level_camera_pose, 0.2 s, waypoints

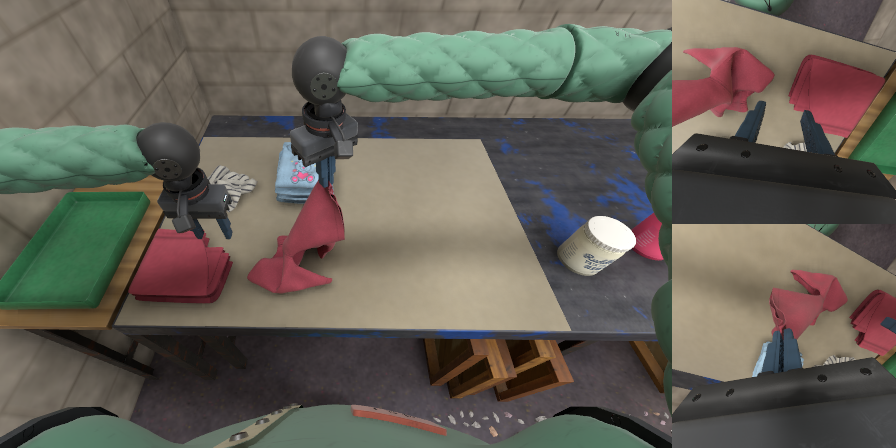R -19 406 431, 0 100 1, -82 0 -57, 3. L -257 499 367, 1 100 0, -100 1 1, 50. Base. Head 0 52. Camera 1521, 0 79 62, 100 0 0
R495602358500600501418500443003 L436625342501600500400501501050 B500500500 E500500

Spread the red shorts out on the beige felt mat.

R499590360500600501423501436005
